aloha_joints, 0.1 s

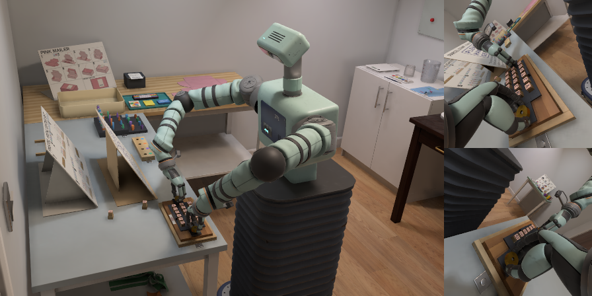R joints 64 51 -73 97 121 -62 -43, 422 -95 46, 0 0 -100, -28 96 0, 19, tips 13 23 104, 20 56 105, 5 54 105. L joints 95 55 -119 111 82 -10 5, 420 105 45, 0 0 -100, -26 97 0, 18, tips 13 -23 104, 20 -54 105, 5 -54 105. Torso joints 248. Base. Camera 849 1285 970, -36 -82 -44, -93 37 5
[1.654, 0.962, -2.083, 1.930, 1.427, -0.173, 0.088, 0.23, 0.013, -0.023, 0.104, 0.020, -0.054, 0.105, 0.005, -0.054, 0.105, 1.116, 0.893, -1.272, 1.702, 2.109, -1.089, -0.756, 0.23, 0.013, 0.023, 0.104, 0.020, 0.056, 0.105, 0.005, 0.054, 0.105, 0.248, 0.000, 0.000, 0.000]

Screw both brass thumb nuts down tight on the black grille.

[1.467, 0.995, -1.810, 1.840, 2.056, -0.487, -0.648, 0.04, 0.014, -0.038, 0.099, 0.019, -0.046, 0.103, 0.005, -0.047, 0.102, 1.105, 0.951, -1.301, 1.804, 1.896, -0.903, -0.495, 0.05, 0.014, 0.034, 0.102, 0.019, 0.050, 0.104, 0.005, 0.052, 0.104, 0.248, 0.000, 0.000, 0.000]
